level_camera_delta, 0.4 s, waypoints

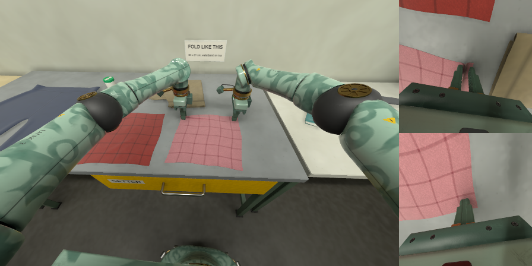R 163 422 463, -1 100 1, 9 -1 100, 0. L -75 423 483, 0 100 -1, 8 1 100, 15. Base. Head 6 49. Camera 1276, 0 75 66, 100 0 0

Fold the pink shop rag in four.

R500503500500500500501 L499502500500500500487 B500500500
